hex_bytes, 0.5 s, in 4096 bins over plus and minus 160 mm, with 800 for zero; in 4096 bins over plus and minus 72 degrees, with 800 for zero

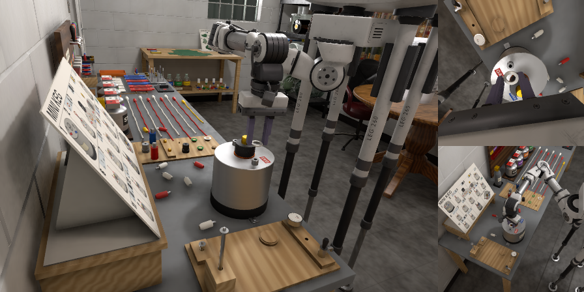R 120 292 660, 0 100 0, -98 0 -18, 31. Base. Camera 518, 3 43 90, 100 -7 0

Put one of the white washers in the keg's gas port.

84F7FD92E8038007DAC04800800800
